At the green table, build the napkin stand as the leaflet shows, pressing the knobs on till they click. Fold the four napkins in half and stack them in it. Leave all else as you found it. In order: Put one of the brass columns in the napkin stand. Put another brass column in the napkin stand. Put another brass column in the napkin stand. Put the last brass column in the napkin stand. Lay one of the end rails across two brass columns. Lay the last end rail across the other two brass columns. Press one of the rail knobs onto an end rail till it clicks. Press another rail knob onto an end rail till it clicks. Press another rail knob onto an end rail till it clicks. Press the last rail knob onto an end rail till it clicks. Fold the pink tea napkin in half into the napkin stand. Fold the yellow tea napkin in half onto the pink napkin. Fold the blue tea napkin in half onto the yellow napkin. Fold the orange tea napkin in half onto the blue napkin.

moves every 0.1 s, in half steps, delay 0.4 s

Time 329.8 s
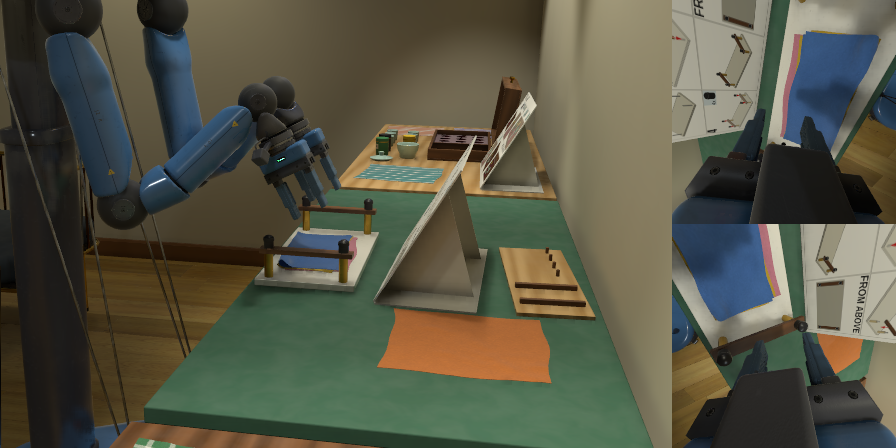C515 R494592632545589492588454485050e406586617 L501591670545589492412545515050e422586708

B520435501
B519436501
B518439501
B518442501
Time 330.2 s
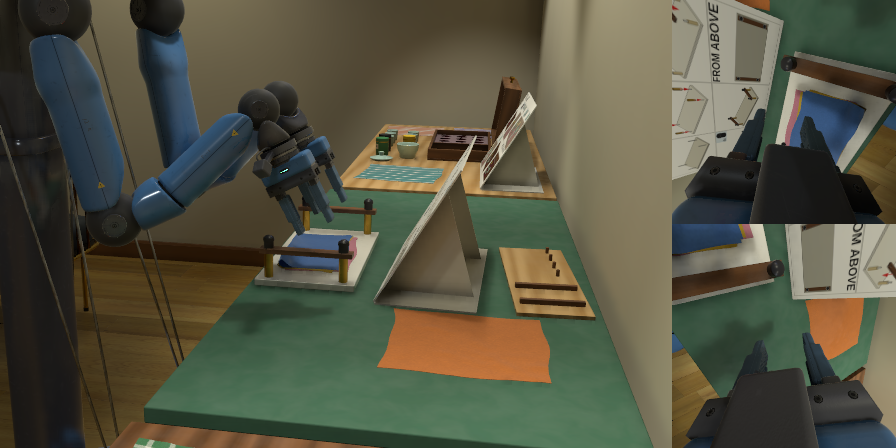C515 R498592603545589492588455485050e409586588 L504591641545589492412545515050e425586678

B517446501
B515451501
B513457501
B511463501
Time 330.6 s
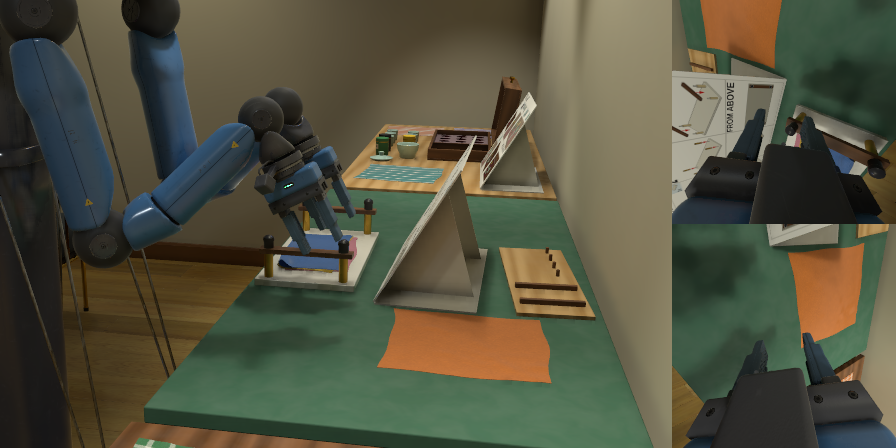C515 R501592574545589493588455485050e413586559 L507591612545589493412545514050e429586650

B508470500
B506478500
B504487500
B502495500
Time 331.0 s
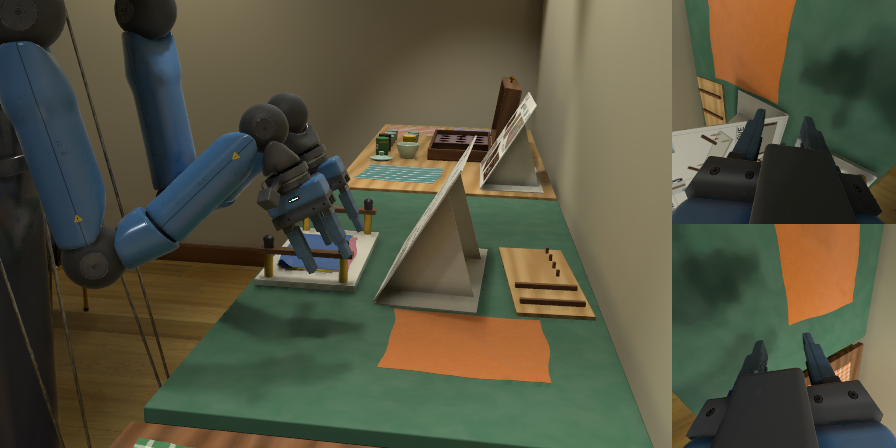C515 R504592552545589493588455485050e415586539 L510591590545589493412545514050e431586629

hold
hold
hold
hold
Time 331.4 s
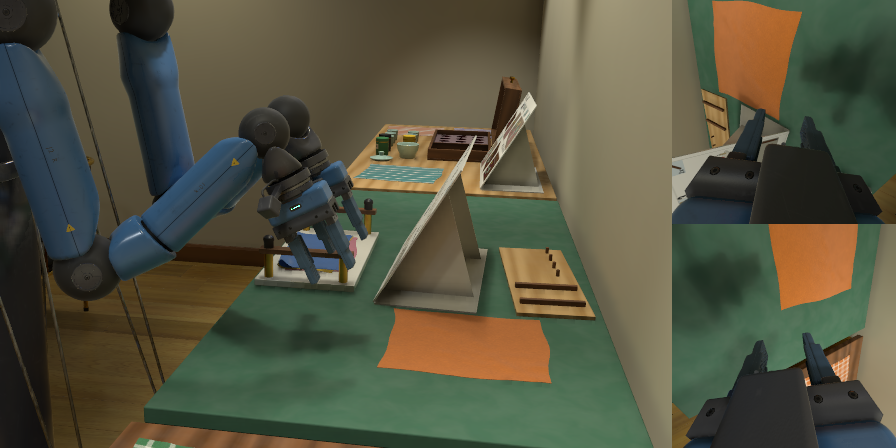C515 R505592543545589493588455485050e416586532 L511591581545589493412545514050e432586623

hold
R499504498 L499504498 B500500500
R500516500e500516500 L500516500e500516500
R499528503e503532501 L499528503e502532499
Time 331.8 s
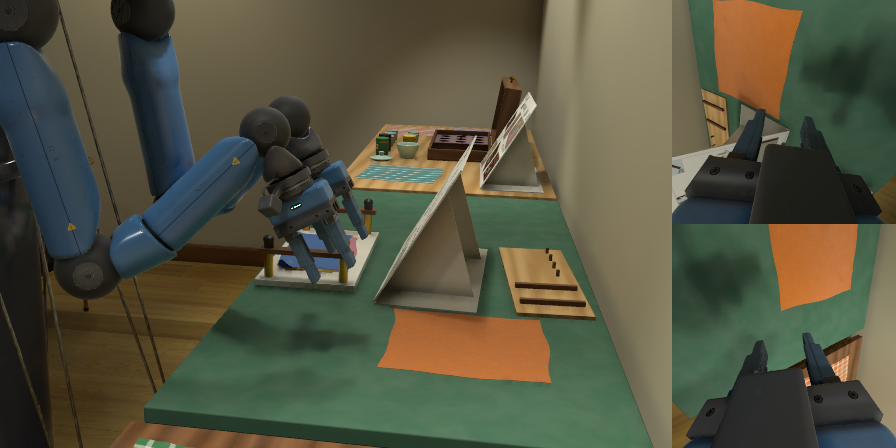C515 R505592544545589493588454485050e416586532 L511591583545589492412545514050e432586623

R501532502e503536501 L499532503e502538499
R502524499e503528501 L502524499e502528499
R499512498 L501512497
hold
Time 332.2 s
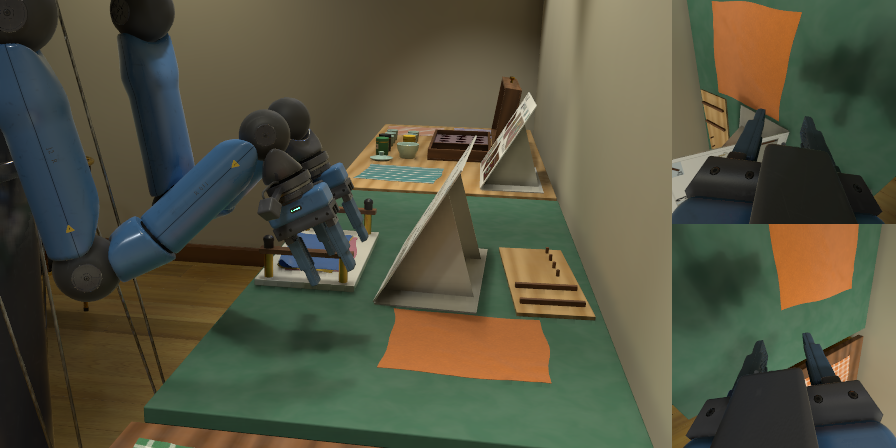C515 R505594544545589493588455485050e416590532 L511594582545589493412545514050e432590623

hold
hold
hold
R514504498502500504500 L511504495502500504500
